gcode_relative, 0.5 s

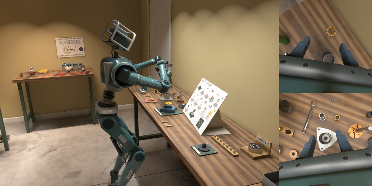R 498 100 166, 41 27 -87, 55 -84 0, 54. L 570 431 161, 43 41 -81, 68 -74 -1, 77. Base. Camera -206 -1753 676, 22 93 -29, 97 -24 -3

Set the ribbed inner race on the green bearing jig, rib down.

T1 G91 G1 X68.3 Y57.0 Z-36.5 A0.4 B0.4 C0.5 S53.5
T2 G91 G1 X72.9 Y34.2 Z-45.8
